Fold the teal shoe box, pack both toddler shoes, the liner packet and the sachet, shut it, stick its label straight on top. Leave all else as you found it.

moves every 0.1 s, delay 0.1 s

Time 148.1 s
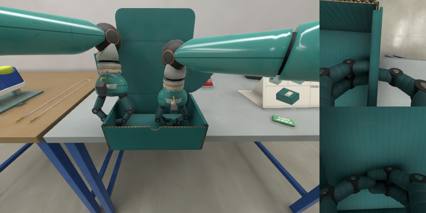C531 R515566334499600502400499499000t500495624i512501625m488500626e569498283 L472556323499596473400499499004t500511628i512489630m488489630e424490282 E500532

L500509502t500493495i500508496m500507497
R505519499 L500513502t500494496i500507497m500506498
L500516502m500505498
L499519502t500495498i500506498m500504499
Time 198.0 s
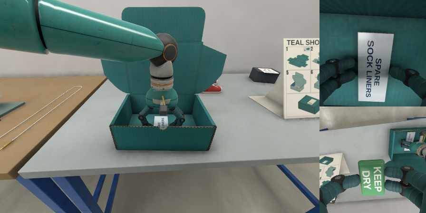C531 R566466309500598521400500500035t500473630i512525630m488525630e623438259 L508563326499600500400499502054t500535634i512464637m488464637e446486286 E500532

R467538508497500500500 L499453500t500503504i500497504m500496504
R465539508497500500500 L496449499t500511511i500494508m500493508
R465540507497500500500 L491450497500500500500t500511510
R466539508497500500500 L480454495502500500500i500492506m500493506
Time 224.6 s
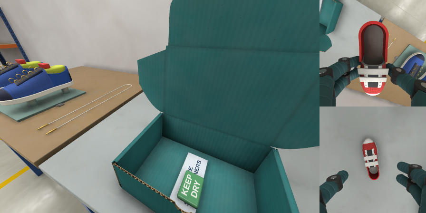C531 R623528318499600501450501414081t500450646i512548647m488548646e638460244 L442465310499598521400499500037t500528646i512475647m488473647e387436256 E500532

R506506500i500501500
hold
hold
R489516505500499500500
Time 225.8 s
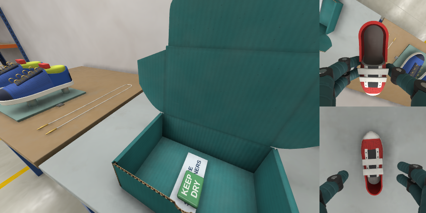C531 R619546322500600501457501410082t500450646i512549647m488548647e634471250 L442465309499598521400498500037t500528646i512475647m488473647e387436256 E500532

hold
hold
R501499501
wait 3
R500512500t500509500i500492500m500492500e498502503
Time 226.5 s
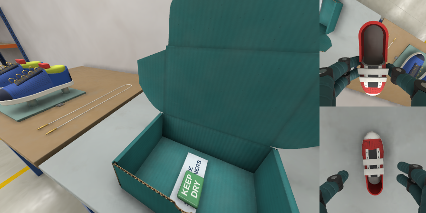C531 R619546322500600501457501410082t500450646i512549647m488548647e634471251 L442465310499598521400499500037t500528646i512475647m488473647e387436256 E500532

R500523500t500512500i500488500m500488500
R500527500i500488500m500488500
R500525499t500507500i500488500m500488500
R500514500t500511500i500488500m500488500
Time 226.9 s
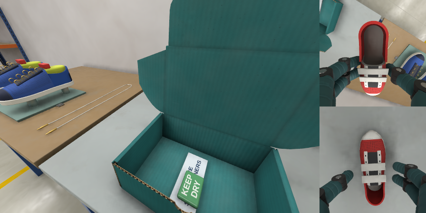C531 R619554322500600501457501410063t500460646i512539647m488539647e633474252 L442465310498598521400498500037t500528646i512475647m488473647e387436256 E500532

R500504500t500511500i500488500m500488500
R500500500t500512500i500488500m500488500
Rt500513500i500501500m500489500
Rt500504499i500498499m500499499
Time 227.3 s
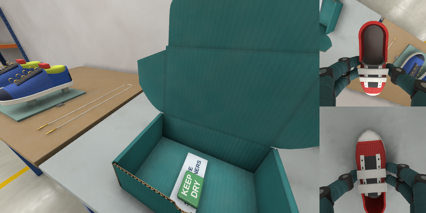C531 R619558322500600501457501410040t500470646i512528647m488526647e632476252 L442465309499598521400499500037t500528646i512475647m488473647e387436256 E500532

Rt500510496i500492497m500495497
Rt500515494i500485496m500489496
Rm500488496
Rt500516495i500485497m500487497
hold
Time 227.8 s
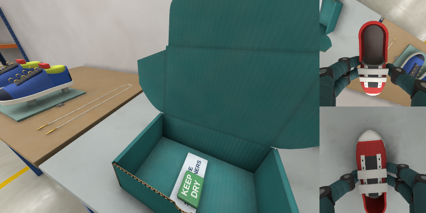C531 R619558322500600501457501410037t500472645i512527646m488525646e632476252 L442465309499598521400498500037t500528646i512475647m488473647e387436256 E500532

hold
R500490500i500485496
R500480500
R500471500
R500466500
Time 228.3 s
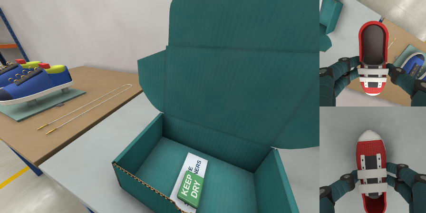C531 R619554322501600501457501410037t500472645i512527647m488525646e633474251 L442465309498598521400498500037t500528646i512475647m488473647e387436256 E500532

R500463500
R499463500
R495464499500503501500
R490463497501507501500
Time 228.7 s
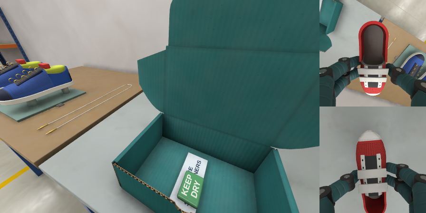C531 R619538322501600501457501410037t500472645i512527647m488525646e635467250 L442465309498598521400498500037t500528646i512475647m488473647e387436256 E500532

R483463495501511501500e503481495
R477464494502515502500e502481495
R474464494503517502500
R473462493503517502500
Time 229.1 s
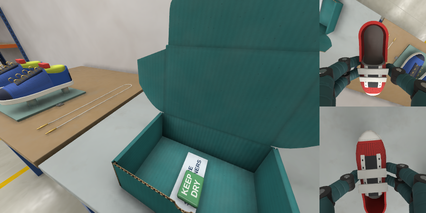C531 R612522320499600504443502418037t500472645i512527647m488525646e636459247 L442465310498598521400498500037t500528646i512475647m488473647e387436256 E500532

R473465492502517502500
R473464493502517502500
R474464494503517502500
R474464494503517502500
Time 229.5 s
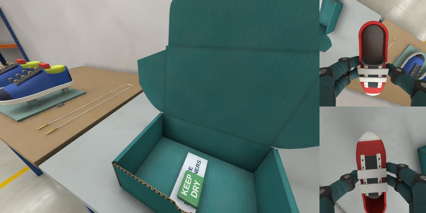C531 R600505317498600509423504436037t500472645i512527647m488525646e636453246 L442465310498598521400498500037t500528646i512475647m488473647e387436256 E500532

R473463493502518503500
R473464493502517503500
R473464493503517502500
R473464493503517502500e491484509
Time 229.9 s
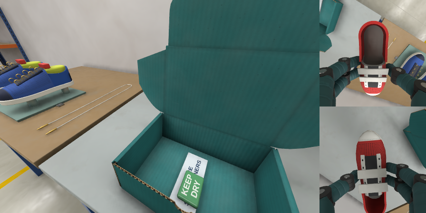C531 R588489314497599514409504459037t500472645i512527647m488525646e634448248 L442465309498598521400498500037t500528646i512475647m488473647e387436256 E500532

R473464493502517502500
R473464493502517502500
R473464493503517502500
R475466493503516502500
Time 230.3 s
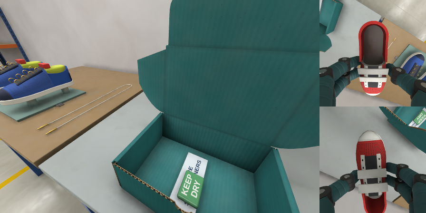C531 R576473311499598519401502484037t500472645i512527647m488525646e629442253 L442464310498598521400498500037t500528646i512475647m488473647e387436256 E500532

R485479496501510501500
R495493499
hold
R501500500500500501500
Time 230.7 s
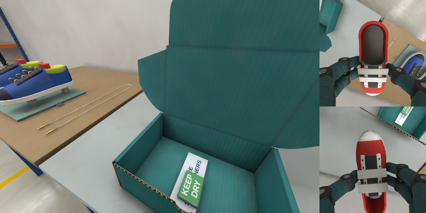C531 R569463309501598522400501499037t500472645i512527647m488525646e625437257 L442465310499598521400499500037t500528646i512475647m488473647e387436256 E500532

R501500500
hold
B500500499
B497503493
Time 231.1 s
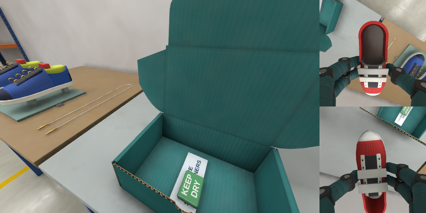C531 R569463309500598522400500500037t500472645i512527647m488525646e625438257 L442464309499598521400499500037t500528646i512475647m488473647e387436256 E500532

B491509481
B485517467
B480523455
B476528445
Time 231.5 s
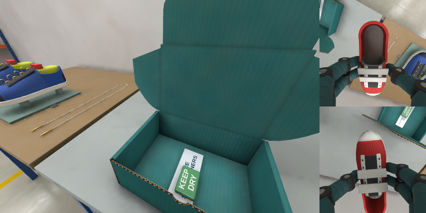C531 R569464309499598521400500499037t500472645i512527647m488525646e624438257 L442464310498598520400498500037t500528646i512475647m488473647e386436256 E500532

B474532438
B472535434
B471535432
B472535433
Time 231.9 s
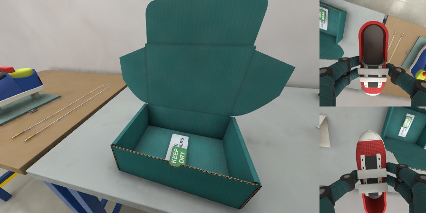C531 R569464309499598522400500499037t500472645i512527647m488525646e625438257 L442464310498598521400498500037t500528646i512475647m488473647e386436256 E500532

B474533437
B476529443
B480523453
B485517464
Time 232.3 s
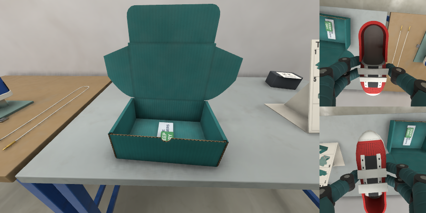C531 R569463309500598522400500499037t500472645i512527647m488525646e625438253 L442464309499598521400499500037t500528646i512475647m488473647e387436258 E500532

B490511477
B495505490
hold
hold
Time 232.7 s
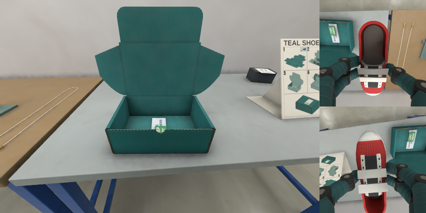C531 R569463309500598522400500499037t500472645i512527647m488525646e625438257 L442464309499598521400499500037t500528646i512475647m488473647e387436256 E500532

hold
hold
hold
R486517505498500499500
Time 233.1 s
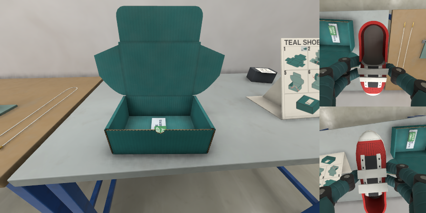C531 R569464309500598522400500499037t500472645i512527647m488525646e625438257 L442464310498598521400498500037t500528646i512475647m488473647e387436256 E500532

R472536511497500499500
R467542513496500498500
R468540512496500498500
R468540511497500499500
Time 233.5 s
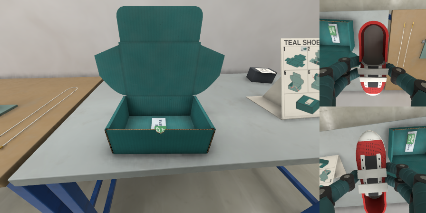C531 R559476312502599517400502499037t500472645i512527647m488525646e619442265 L442465310498598521400498500037t500528646i512475647m488473647e387436256 E500532

R468540511497500499500
R467540512497500498500
R468541512496500498500e471516521
R468541511496500499500
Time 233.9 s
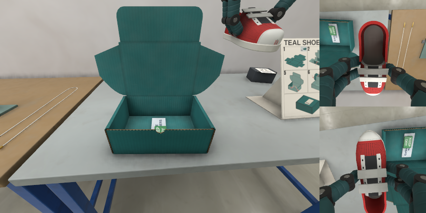C531 R545494318504599512400504499037t500472645i512527647m488525646e607451277 L442464309498598521400498500037t500528646i512475647m488473647e387436256 E500532

R468539511497500499500
R468540512497500498500
R468540512497500498500
R470541511497500499500
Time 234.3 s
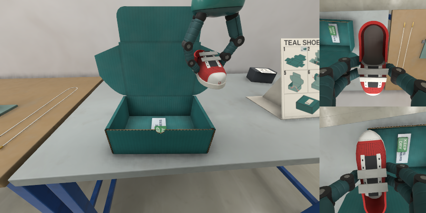C531 R532510322506600506400506499037t500472645i512527647m488525646e592459285 L442464309498598521400498500037t500528646i512475647m488473647e387436256 E500532

R473541510497500499500
R483542506
R492543502
R499543500e496520499
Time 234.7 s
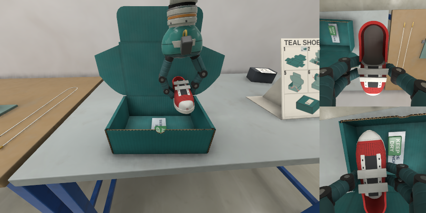C531 R519531327509600500400509499037t500472645i512527647m488525646e578470288 L442465310498598521400498500037t500528646i512475647m488473647e387436256 E500532

R500542500
R500536500
R500529500
R500521500
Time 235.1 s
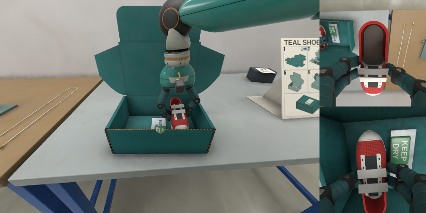C531 R519549327509600501400509499037t500472645i512527647m488525646e576479287 L442464310498598521400498500037t500528646i512475647m488473647e387436256 E500532

R500516500t500512497i500488497m500491498
R501509500t500504499i500496499m500497499
Rt500499500i500501500m500501500
Rt500498500i500502500m500502500
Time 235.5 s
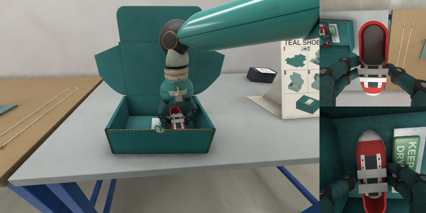C531 R519557327509600501400509499038t500472646i512527647m488525647e575483287 L442464309498598521400498500037t500528646i512475647m488473647e387436256 E500532

Rt500497500i500503500m500503500
Rt500496500i500504500m500504500
Rt500494500i500506500m500507500
Rt500496500
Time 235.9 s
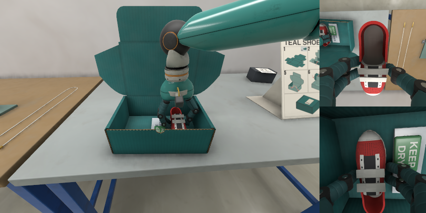C531 R519557327509600501400509499043t500469646i512529647m488528647e575483287 L442464310499598521400499500037t500528646i512475647m488473647e387436256 E500532

Rt500498500i500504500m500504500
Ri500501500
hold
hold
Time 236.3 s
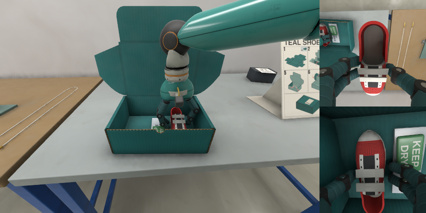C531 R519557327509600501400509499052t500465646i512534647m488534647e575483286 L442464310499598521400499500037t500528646i512475647m488473647e387436256 E500532

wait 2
L502502501
L511514504499500501500
R500498500 L522528508497500501500
R500489500 L529536511497500501500
R500476501 L531539511497500502500
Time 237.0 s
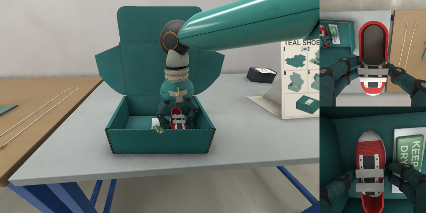C531 R519556327509600501400509499052t500465646i512534647m488534647e575483287 L447471311498598519400498500037t500528646i512475647m488473647e389439261 E500532

R500463500 L532540511496500502500
R499456499t500504500i500496500m500496500 L533541511496499501500
R501454499t500512500i500488500m500489500e506473503 L533541511497500501500
R502457498499500502500t500505499i500497499m500497499e509475501 L532541511497500502500e528516521
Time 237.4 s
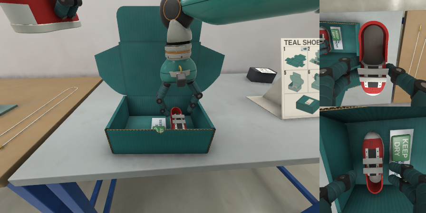C531 R519544327509600501400509499052t500465646i512534647m488534647e578475288 L459487315495599514400495500037t500528646i512475647m488473647e400446272 E500532

R507472494499500508500t500502500i500498500m500498500 L532540511497500502500
R511487489500500515500t500501500i500499500m500499500 L533539511497500501500
R513497487500500518500t500508498i500493499m500493499 L533541511496500501500
R513498487500500518500t500503500i500497500m500497500 L532540512496500501500
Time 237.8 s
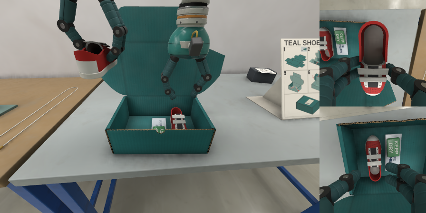C531 R521529324496600501400497499040t500471645i512529647m488528646e588470286 L476507321492599507400492500037t500528646i512475647m488473647e413455282 E500532

R513499486499500518500i500499500m500499500 L531540511497500501500
R513499486499500518500t500505499i500496499m500496499 L528541509497500501500
R514499486499500518500t500501500i500498500m500498500 L520542506498500501500
R514499487500500518500t500504499i500496499m500497499 L510543504e514520502
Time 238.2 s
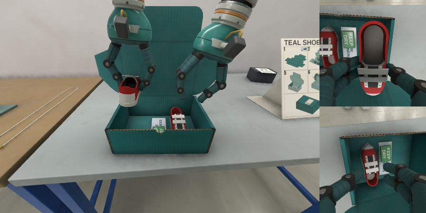C531 R527528318470595501405470499032t500476645i512525646m488524646e607475277 L489526325490599501401490501037t500528646i512475647m488473647e429465287 E500532

R513500486500500518500t500498501i500500501m500500501 L503543501e507520499
R512500487500500517500t500504500i500497500m500498500 L501542500e504522498
R507499493500500510500t500498501i500502501m500502501 L500538500e504520498
R502501497i500501500m500500501 L500532499
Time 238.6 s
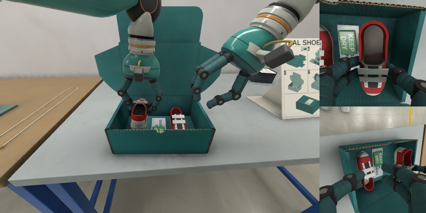C531 R532527312445584501416445499027t500478645i512522646m488522646e622481264 L492545326490599501401490501037t500528646i512475647m488473647e434475287 E500532

L499516500
L499505500
hold
hold
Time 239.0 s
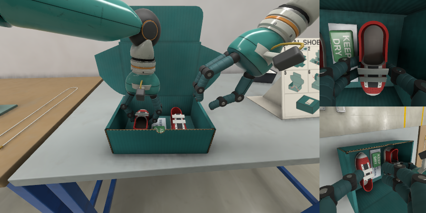C531 R533527311443582501418443499029t500477645i512523646m488522647e623481263 L492553326490599501401490501037t500528646i512475647m488473647e435479287 E500532

hold
L500500500
R500500501500500501500
hold
L501501500
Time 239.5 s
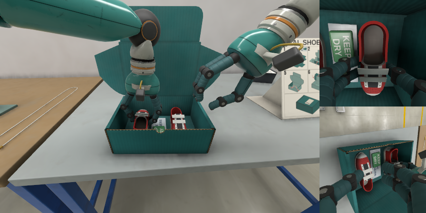C531 R533527312443582501418443499029t500476645i512523646m488522647e623482263 L492554326490599501401490501037t500528646i512475647m488473647e435479287 E500532

hold
L500500500
hold
L500503500
L500509500
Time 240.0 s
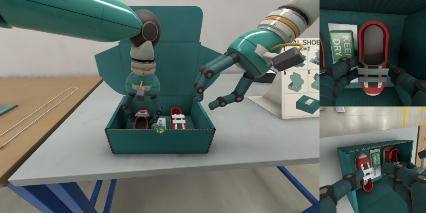C531 R533527312443582501418443499029t500476645i512523646m488522647e623482263 L492554326490599501401490501037t500528646i512475647m488473647e435480287 E500532

L500511500t500492498i500507498m500508498
L500507500t500501500i500501500m500501500
Lt500501500i500498500m500498500
Lt500502500i500497500m500497500
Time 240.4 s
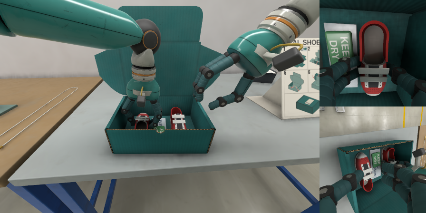C531 R533527312443582501418443499029t500476645i512523646m488522647e623482263 L492557326490599501401490501039t500529646i512475647m488473647e436482286 E500532

Lt500503500i500496500m500496500
Lt500505500i500493500m500494500
hold
Lt500502500m500497500
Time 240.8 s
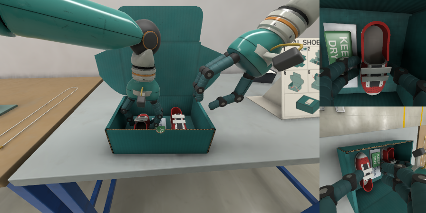C531 R533527312443582501418443499029t500476645i512523646m488522647e623482263 L492558326490599501401490501048t500534646i512470647m488468647e436482286 E500532

L500495501
L500485501
L500472500
L500462500
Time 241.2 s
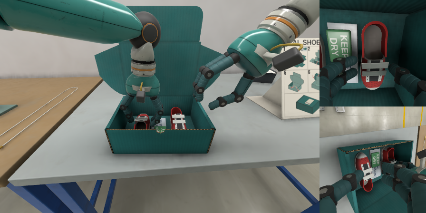C531 R533527312443582501418443499029t500476645i512523646m488522647e623482263 L492553326490599501401490501052t500535646i512467647m488467647e435480287 E500532

L500455500
L499452500e495472502
L497458501498497497500t500491500i500509500m500509500
L492470502495493493500t500497500i500502500m500502500
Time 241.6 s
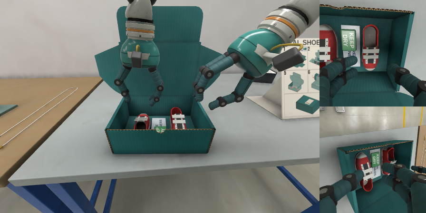C531 R533527312443582501418443499029t500476645i512523646m488522647e623482263 L492533326490600501400490500051t500535646i512467647m488467647e433470288 E500532

L489481502493491489500t500492498i500506499m500506499
L488485502493490488500t500494500i500505500m500505500
L487487502493489488500
L487487502493489487500t500496500i500504500m500505500
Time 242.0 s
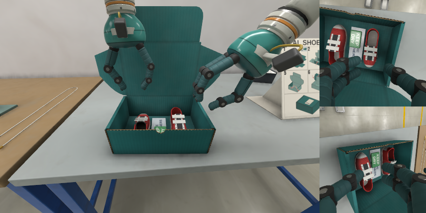C531 R533527312443582501418443499029t500476645i512523646m488522647e623482262 L488525327507599491401506486036t500526645i512474646m488473646e425467286 E500532

L487487502493489487500t500496499i500503499
L487488502493490487500t500489497i500508498m500508498
L488488502493490487500t500498500i500502500m500502500
L488488501493489487500t500502501i500500501m500500501
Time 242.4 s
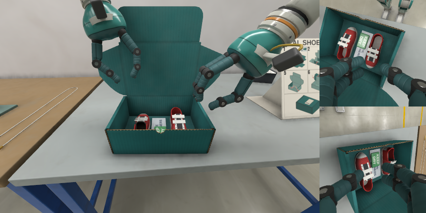C531 R533527312443582501418443499029t500476645i512523646m488522647e623482262 L482519327529594483408523469023t500519644i512479645m488479646e415469282 E500532

L488488501493489488500m500497501
L487488502493490488500
L487487502493490487500
L488488501493490487500
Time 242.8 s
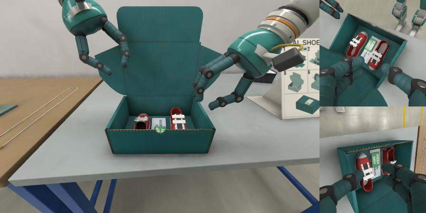C531 R533527312443582501418443499029t500476645i512523646m488522647e623482263 L477513328549585480420535451028t500523646i512478647m488478647e407472278 E500532

L488488501493489487500
L488489501493489487500e484504489
L489489502493490487500e486504489
L491488503493490488500e488507490
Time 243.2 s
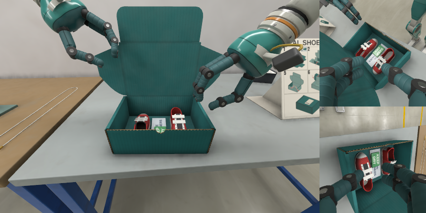C531 R533527312443582501418443499029t500476645i512523646m488522647e623482262 L472508328568571482437543435029t500523646i512478647m488477647e399475273 E500532

L492490504492490488500
R500500500 L493490505493489487500
L494489506493489487500
L495490506492490488500
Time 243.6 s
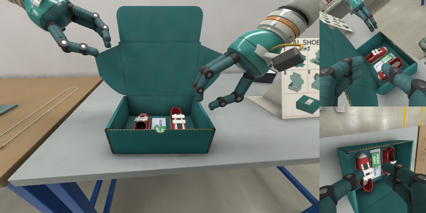C531 R532527312443582501418443499029t500476645i512523646m488522647e623482262 L469503330583554487458546422029t500523646i512478647m488477647e394479268 E500532

L497491507492490488500
L498492509493489488500
L499492510493489488500
L501492510492489487500
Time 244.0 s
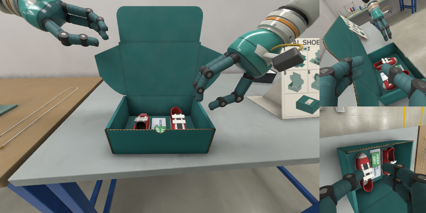C531 R533527312443582501418443499029t500476645i512523646m488522647e623482263 L468498334593537496480542411029t500523646i512478647m488477647e392483265 E500532

L502492511492489487500
L502492511493489488500
L502492511493489488500
L502492511492490488500e503520493
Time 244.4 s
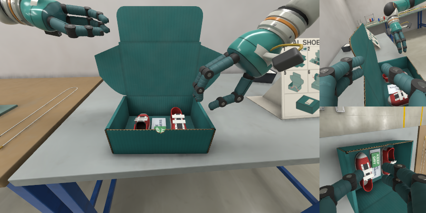C531 R533527312443582501418443499029t500476645i512523646m488522647e623482263 L469494339598519509503532405029t500523646i512478647m488477647e391488262 E500532

L501492511492490488500e506524493
L501492511493489488500e504522492
L502493508495491490500
L501498504497496495500
